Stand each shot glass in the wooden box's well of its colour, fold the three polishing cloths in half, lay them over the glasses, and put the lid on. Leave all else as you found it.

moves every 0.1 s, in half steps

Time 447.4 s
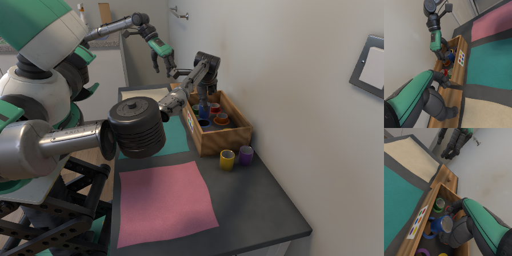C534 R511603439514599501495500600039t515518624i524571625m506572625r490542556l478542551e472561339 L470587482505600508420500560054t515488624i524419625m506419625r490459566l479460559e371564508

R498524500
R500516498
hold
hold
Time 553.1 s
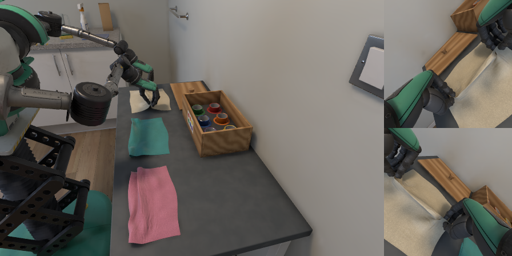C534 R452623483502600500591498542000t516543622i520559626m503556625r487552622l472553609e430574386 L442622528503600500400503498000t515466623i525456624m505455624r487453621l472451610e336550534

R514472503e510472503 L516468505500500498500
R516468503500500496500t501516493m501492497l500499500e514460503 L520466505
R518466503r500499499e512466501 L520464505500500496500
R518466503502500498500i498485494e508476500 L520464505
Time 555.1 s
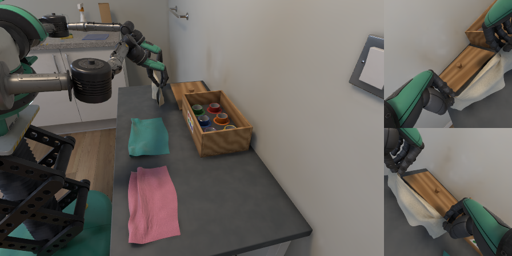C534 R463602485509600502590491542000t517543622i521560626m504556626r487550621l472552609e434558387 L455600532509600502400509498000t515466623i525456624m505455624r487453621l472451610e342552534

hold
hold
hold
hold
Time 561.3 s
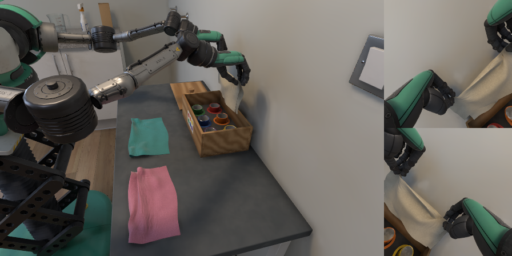C534 R535570418546588511580454539000t517544622i521560626m504556626r487550621l472552609e441550337 L528567465546588510411546499000t515466623i525456624m505455624r487453621l472451610e409557495

R500498500 L498500502
hold
hold
L500498500
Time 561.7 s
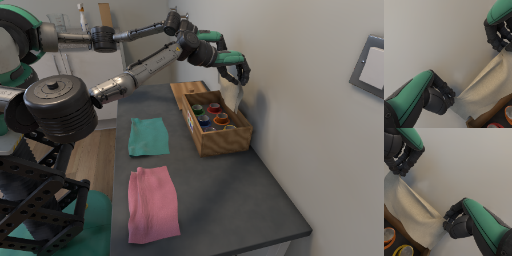C534 R535570419546588511580454539000t517544622i521560626m504556626r487550621l472552609e441550337 L528568465546588510411546499000t515466623i525456624m505455624r487453621l472451610e409558495

hold
hold
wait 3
R500502500 L500502500
R502504500 L500504500
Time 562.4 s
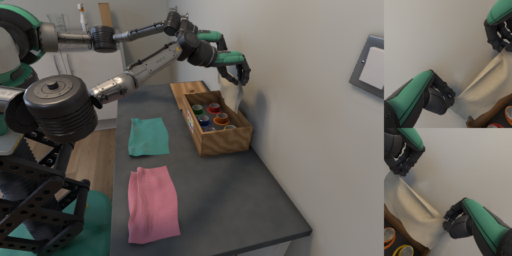C534 R535570419546588511580454539000t517544622i521560626m504556626r487550621l472552609e441550337 L528568465546588510411546499000t515466623i525456624m505455624r487453621l472451610e409557495

R504510500 L498510500500500498500
R506514502500500498500 L498514502
R508518502 L500520502502500498500
R510522503500500498500 L500524500
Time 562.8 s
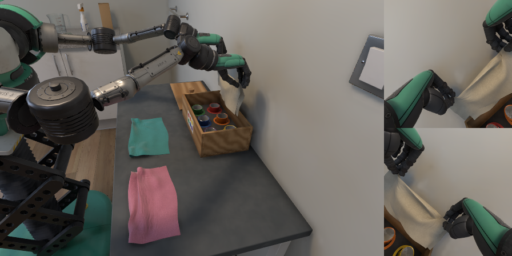C534 R536573419546588511579453539000t517544622i521560626m504556626r487550621l472552609e441551338 L528571465547588511412547499000t515466623i525456624m505455624r487453621l472451610e408559495

R510526503500502498500 L500528498
R510526503502502496500 L500528500500500498500
R510524505 L498530500
R510526503500500498500 L498528500502500496500
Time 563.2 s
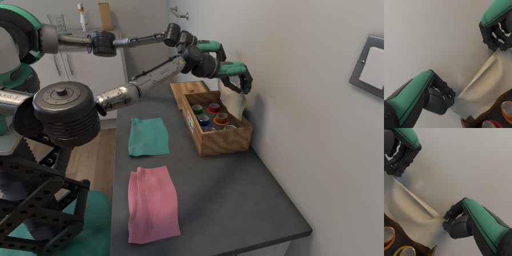C534 R539578420548587511579452538000t517544622i521560626m504556626r487550621l472552609e441554339 L528577465548587511412548500000t515466623i525456624m505455624r487453621l472451610e408563495

R506528502 L498528500
R504528500 L498530500
R502528500 L498528500
R498528500e500508498 L498528500
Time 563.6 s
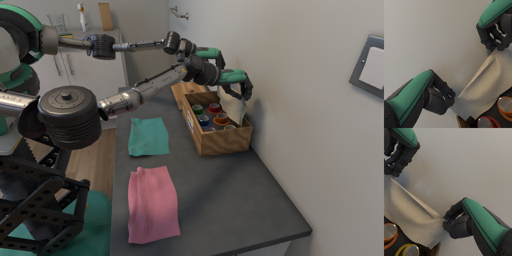C534 R540584420548587511579452538000t517544622i521560626m504556626r487550621l472552609e441557341 L528583465549587512413549500000t515466623i525456624m505455624r487453621l472451610e406566495

R494528500e498508494 L496528500e496508506
R492526498e496510494 L494528500
R490524497e496510492 L494524500
R486524495e497512490 L490526497500502502500
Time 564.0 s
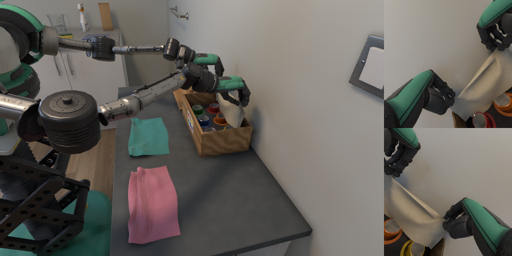C534 R538590420548587511579451538000t517544622i521560626m504556626r487550621l472552609e441559340 L527588465549586512413549500000t515466623i525456624m505455624r487453621l472451610e405568496

R484526495500500502500 L488528497
R484520495500500504500 L486522497498500502500
R480522495 L484522497
R478520495498500504500 L482520497500500504500
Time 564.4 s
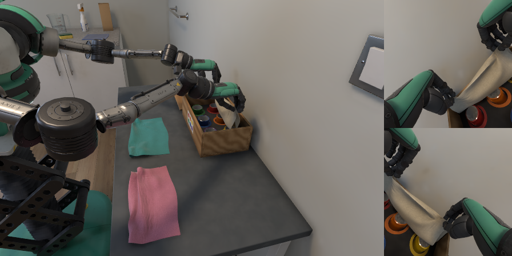C534 R535595419547588511579453538000t517544622i521560626m504556626r487550621l472552609e440561337 L524594464548587511412548500000t515466623i525456624m505455624r487453621l472451610e404571498

R478518495 L480520497500500504500
R478518495500500504500 L480520495500500504500
R476518495500500504500 L480520495500500504500
R476514495500500504500 L478518495500500504500
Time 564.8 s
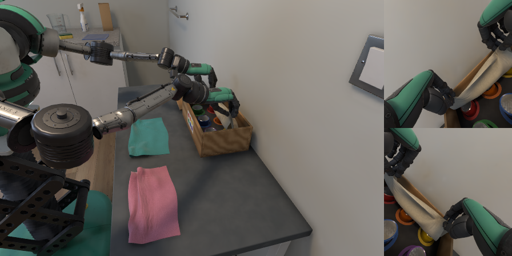C534 R530599418544589510581455539000t517544622i521560626m504556626r487550621l472552609e439563334 L520598463545589511411545500000t515466623i525456624m505455624r487453621l472451610e402573499

R476514495500500504500 L476518495500500504500
R476514495498500504500 L476516497500500504500
R474516493498500504500 L478514495498500504500
R474514493500500504500 L476516495498500506500
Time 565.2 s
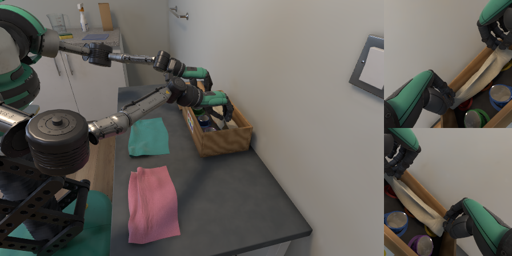C534 R525603417542590509582458539000t517544622i521560626m504556626r487550621l472552609e437565331 L515602462543590510410543500000t515466623i525456624m505455624r487453621l472451610e399575501

R474512495500500506500 L476516495
R474512495 L476512495500500504500
R474512495498500504500 L476512495500500506500
R476512495498500506500e497496488 L476512495500500506500
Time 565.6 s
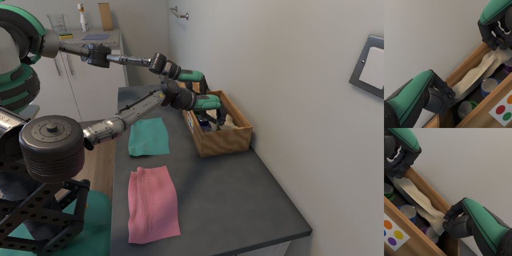C534 R519606416539591509583460539000t517544622i521560626m504556626r487550621l472552609e436566328 L510605461539591509408540499000t515466623i525456624m505455624r487453621l472451610e397577503

R480508495e497494490 L480508495500500504500
R484506495e497496490 L484506497498500504500
R488504497500500502500e496500494 L490504497
R492504498 L494504498
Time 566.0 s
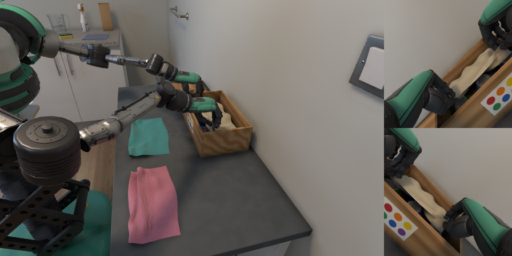C534 R516607415537592508584463539000t517544622i521560626m504556626r487550621l472552609e435565326 L506607460537593509407537499000t515466623i525456624m505455624r487453621l472451610e395578504

hold
hold
hold
hold
